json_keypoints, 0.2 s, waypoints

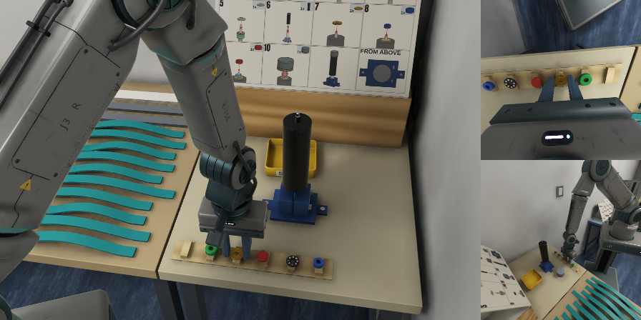R 302 -336 25, 0 -1 -100, 41 91 0, 26. Base. Camera -243 -248 762, 72 -14 -68, -24 -97 -5
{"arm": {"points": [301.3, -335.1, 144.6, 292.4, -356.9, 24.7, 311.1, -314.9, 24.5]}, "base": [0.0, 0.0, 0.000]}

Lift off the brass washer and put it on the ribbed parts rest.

{"arm": {"points": [301.3, -335.5, 143.4, 289.8, -363.2, 23.5, 313.7, -309.3, 23.2]}}
